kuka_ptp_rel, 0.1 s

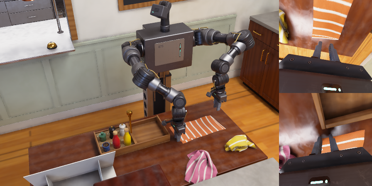R joints 95 9 -126 80 -56 11 73, 568 -130 14, 0 0 -100, -100 -1 0, 24. L joints 109 19 -120 103 -64 13 83, 518 160 136, 0 0 -100, -100 -1 0, 24. Torso joints 763. Base. Camera 1743 -709 1272, -78 24 -57, 32 95 -4

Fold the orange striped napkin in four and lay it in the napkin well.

R: PTP_REL {A1 -0.15, A2 -0.06, A3 -0.05, A4 -0.19, A5 0.07, A6 -0.02, A7 -0.09}
